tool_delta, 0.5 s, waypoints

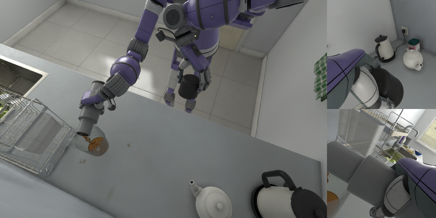R -302 668 350, -20 98 -9, -98 -19 9, 46, tips 15 13 125, 20 78 124, 4 70 125, -13 75 122. L 106 476 362, -9 96 -28, -82 9 57, 65, tips 16 -7 124, 21 -86 125, 4 -88 125, -13 -82 122. Camera 835, 2 88 48, 100 -2 0

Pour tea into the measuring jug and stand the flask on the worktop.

R499500494500492498485t502548489i500470494m500486495r500491498 L499500499500500500485t503439477i498539491m501521496r500509498
